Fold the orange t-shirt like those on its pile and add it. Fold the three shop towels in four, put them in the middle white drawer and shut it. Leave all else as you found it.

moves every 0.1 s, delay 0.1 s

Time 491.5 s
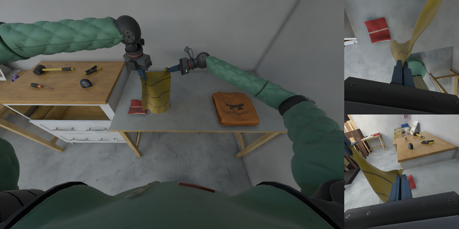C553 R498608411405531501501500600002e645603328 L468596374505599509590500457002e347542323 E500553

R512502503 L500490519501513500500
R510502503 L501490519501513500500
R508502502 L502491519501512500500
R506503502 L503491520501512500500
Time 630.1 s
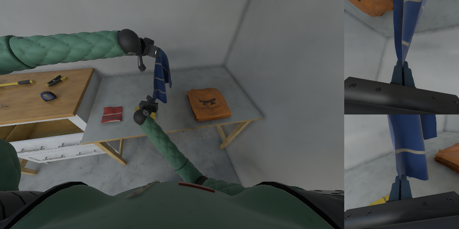C553 R474649389518531593598500481002e546685259 L488581408546553572416500554002e347548323 E500553

R502498498
R503498498
hold
hold
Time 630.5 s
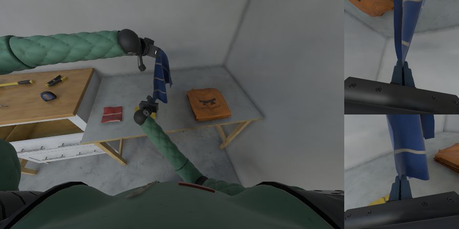C553 R474649389518531593598500481002e547685259 L488581408546553572416500554002e347548323 E500553

hold
hold
hold
hold
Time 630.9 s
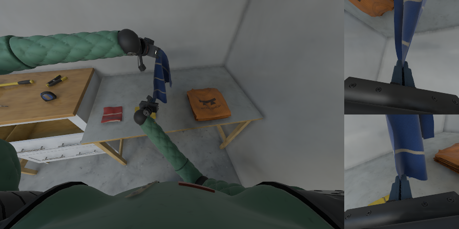C553 R474649389518531593598500481002e547685259 L488581408546553572416500554002e347548323 E500553

hold
hold
hold
hold
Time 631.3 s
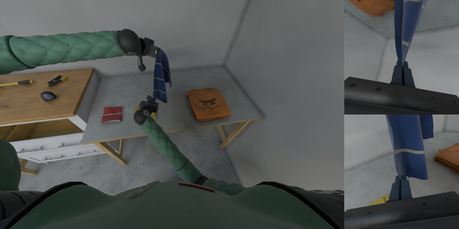C553 R474649389518531593598500481002e547685259 L488581408546553572416500554002e347548323 E500553

hold
hold
hold
hold
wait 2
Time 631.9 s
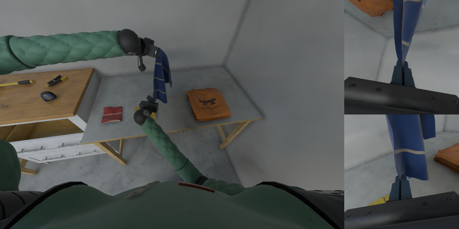C553 R474649389518531593598500481002e547685259 L488581408546553572416500554002e347548323 E500553

hold
hold
hold
hold
